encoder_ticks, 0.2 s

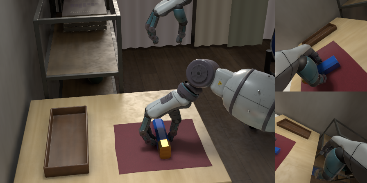R joints 109 31 -107 122 48 -80 100, 601 20 237, 0 0 -100, 100 0 0, 60, tips 21 18 153, 30 98 155, 6 98 154. L joints 22 42 -21 114 18 -74 43, 617 314 28, 0 1 -100, -98 -17 0, 33, tips 21 -31 153, 30 -84 155, 6 -85 154. Torso joints 534. Camera 615 1312 757, 6 -87 -49, -100 -6 -2
3289,2402,834,3441,2593,1143,3182,60,21,18,153,30,98,155,6,98,154,2300,2524,1810,3344,2251,1207,2532,33,21,-31,153,30,-84,155,6,-85,154,534

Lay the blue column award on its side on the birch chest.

3289,2402,834,3441,2593,1143,3182,60,21,18,153,30,98,155,6,99,154,2300,2524,1810,3344,2251,1208,2532,37,21,-29,153,30,-87,155,6,-88,154,534
